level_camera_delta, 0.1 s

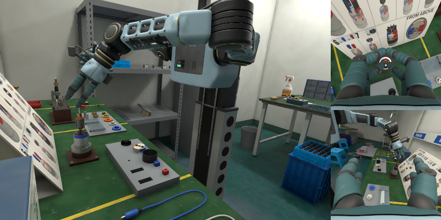R -308 35 879, 53 7 -84, -82 -20 -53, 112, tips 19 -66 131, 19 66 131, -19 66 131, -19 -66 131. L -262 133 548, -57 81 -13, -23 0 97, 0, tips 19 7 130, 19 -7 130, -19 -9 131, -19 9 131. Base. Camera 323, 2 26 96, 100 -6 0

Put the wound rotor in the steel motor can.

R500500500500500500500 L500509500500500500501t500498499i500503499m500504498r500495498 B500500500
